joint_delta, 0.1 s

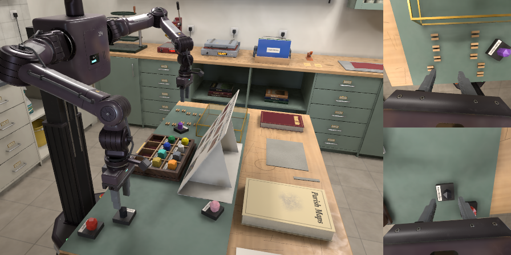R joints 101 67 -122 74 -70 10 98, 479 -509 96, 0 0 -100, 0 -100 0, 50. L joints 110 56 -125 107 -69 5 -50, 451 288 123, 0 0 -100, -15 -99 0, 50. Torso joints 816. Base. Camera 836 -1102 673, -21 87 -45, 97 25 2

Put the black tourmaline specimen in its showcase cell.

R484499500494519504494500 L499499500500500500500500 B500500500
